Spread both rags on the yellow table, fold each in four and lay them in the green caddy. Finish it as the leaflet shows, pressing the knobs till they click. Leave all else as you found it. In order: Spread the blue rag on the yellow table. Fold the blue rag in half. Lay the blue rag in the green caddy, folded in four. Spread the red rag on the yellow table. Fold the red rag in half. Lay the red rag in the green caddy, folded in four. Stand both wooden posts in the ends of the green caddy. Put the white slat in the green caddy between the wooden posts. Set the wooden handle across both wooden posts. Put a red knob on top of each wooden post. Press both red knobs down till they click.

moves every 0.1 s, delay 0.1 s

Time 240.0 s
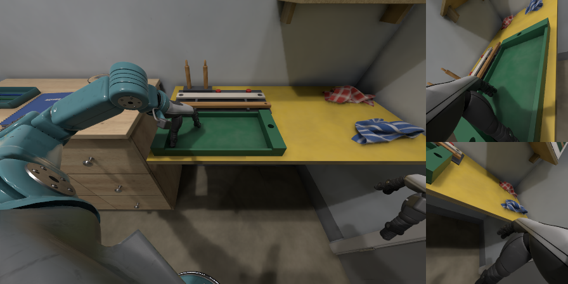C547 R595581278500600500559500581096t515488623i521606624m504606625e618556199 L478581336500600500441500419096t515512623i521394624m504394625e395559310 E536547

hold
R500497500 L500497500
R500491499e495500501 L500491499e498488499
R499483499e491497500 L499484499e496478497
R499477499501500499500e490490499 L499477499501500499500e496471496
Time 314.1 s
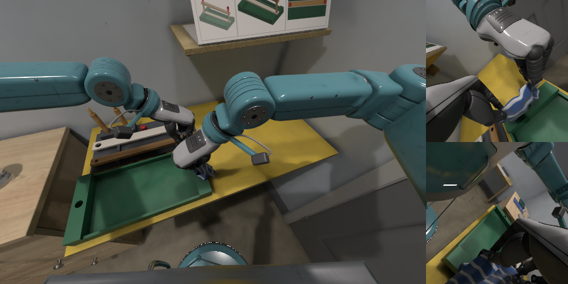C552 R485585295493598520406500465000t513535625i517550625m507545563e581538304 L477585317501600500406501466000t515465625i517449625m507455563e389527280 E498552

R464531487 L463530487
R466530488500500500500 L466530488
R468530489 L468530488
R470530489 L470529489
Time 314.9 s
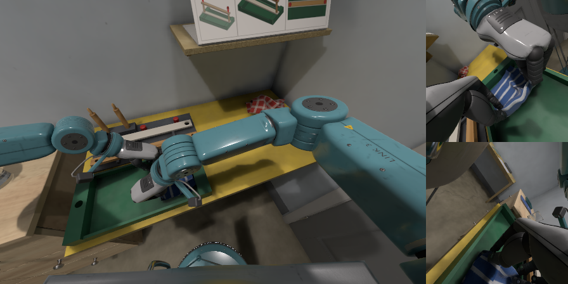C552 R457609284493598519406501465000t513535625i517550625m507545563e551554304 L449609307500600500406500466000t515465625i517449625m507455563e372539258 E498552

R494507498e495510497 L494507498
hold
hold
hold
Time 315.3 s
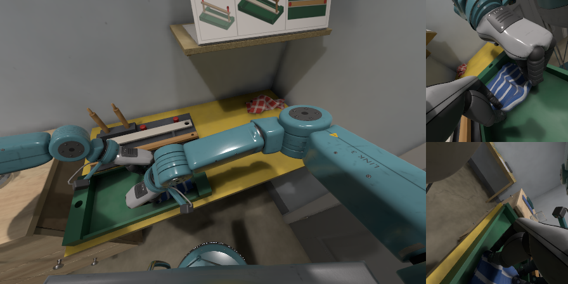C552 R454613283493598520406500465000t513535625i517550625m507545563e548557303 L445613305500600500406500465000t515465625i517449625m507455563e371541255 E498552

hold
Rt503509497i501495498m500499503 Lt501494498i501504499m500501503
Rt502496499i499511501m500498507 Lt501506499i499489500m500501506
Rt502487499i498524501m500499507 Lt501514500i499479500m500503508
Rt502485499i499521499m500500506 Lt500515500i498477499m500501508
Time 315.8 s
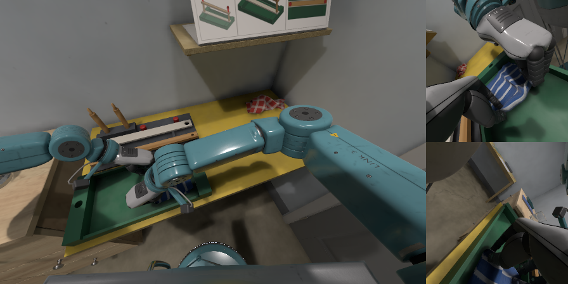C552 R454613283493598520406500465000t514534624i516555626m507543567e548557303 L445613305500600500406500465001t515467624i516445626m507456567e371540255 E498552

Rt501489500i499514499m500500502 Li499485500m500501504
Ri500504499m499500502 Lt500504500m500500502
Rt500499500m499500503 Li500499500m500499502
hold
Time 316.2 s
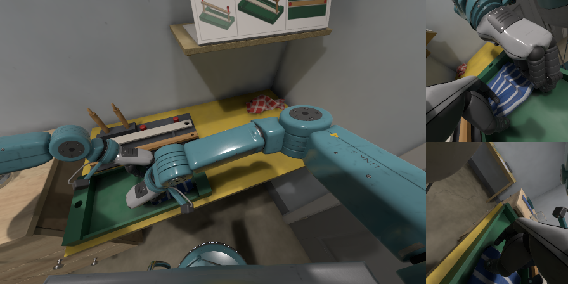C552 R454613283493598520406500465022t515521624i515573625m506543571e548557303 L445613305500600500406500465023t515480625i515426625m507458573e371541255 E498552

Rm500500502
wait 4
R500499500 L499499500
R500495500 L499495500
R500489500e501502499 L500489500
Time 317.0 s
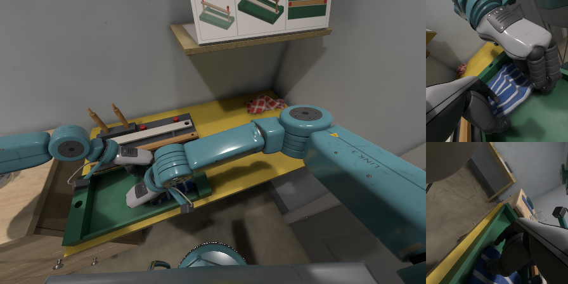C552 R454612283493598520406500465022t515521624i516573625m506543574e548557303 L445612305500600500406500465023t515480625i515426625m507457574e371540255 E498552

R500480500e502502499 L501480500
R501473501 L501472500
R506468504500502500500 L504467501
R513467508500505500500 L507467504e501487503
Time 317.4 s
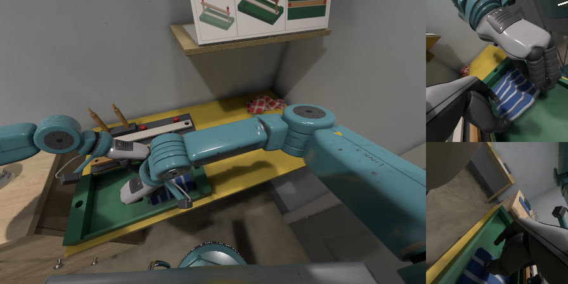C552 R454603283493598520406500465022t515521624i516573625m506543574e548557303 L446603305499600500406500465023t515480625i515426625m507457574e370538254 E498552

R525474516499510500500 L514472506500499500500
R535482523499513500500 L520479508500497500500
R541487527500515500500 L524485509500497500500
R542489528500516500500 L525487510500497499500
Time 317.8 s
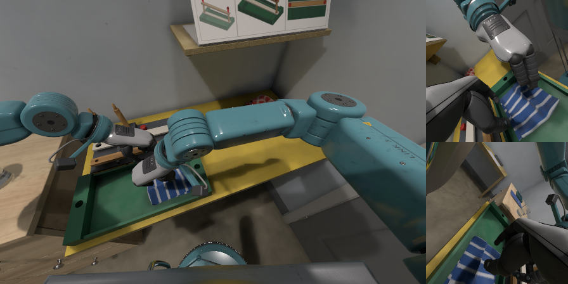C552 R466593291496598520402500480022t515521624i516573625m506543574e559551306 L452592308499600500407500462023t515480625i515426625m507457574e372534258 E498552

R543491527500516500500 L525488510500497499500
R543491528500516500500 L525488510500497500500
R543491528499517500500 L524488509500497500500e517487522
R542491528499517500500 L524488509500497500500e516487520
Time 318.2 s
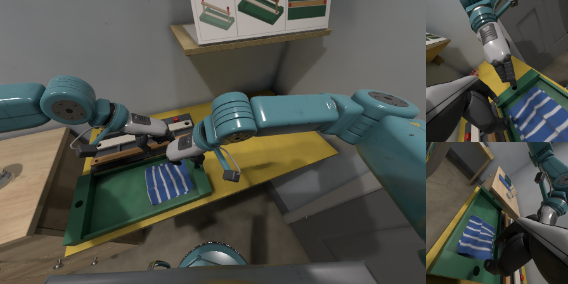C552 R485589303500598520400499504022t515521624i516573625m506543574e578549304 L463587312500600500409500458023t515480625i515426625m507457574e378530267 E498552

R542491528500516499500 L524488510500497500500
R543491528500516499500 L525488510500498500500
R543491529500516500500e535490484 L524488509500497500500
R543491528500516500500 L524488509500497500500
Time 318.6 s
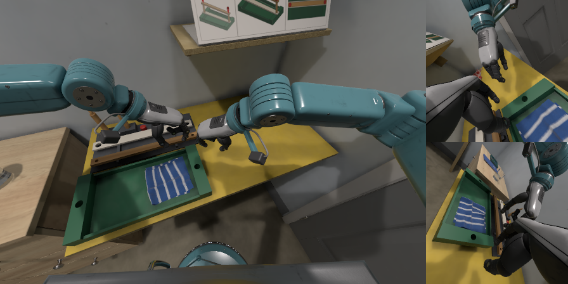C552 R503585315505598519404499528022t515521624i516573625m506543574e594546299 L473582317500600500411499455023t515480625i515426625m507457574e385526276 E498552

R543491528499516500500 L524487510501497500500
R542491529499516500500 L524488509501497499500
R542491530500516500500 L523488509500495499500e520489513
R541491531500517500500 L522488509500494500500e521487512
